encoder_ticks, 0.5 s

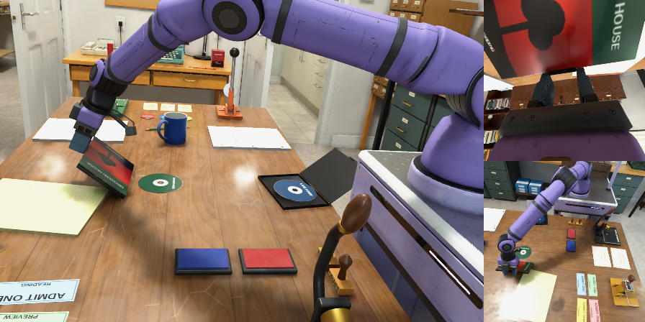R joints 14 74 -32 60 -116 -42 115, 1011 -450 109, 41 0 -91, 0 100 0, 40. Camera 769 551 499, -16 -91 -38, -99 13 10
2205,2887,1683,2726,732,1568,3358,40

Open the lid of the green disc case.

2232,2743,1771,2949,843,1657,3119,38
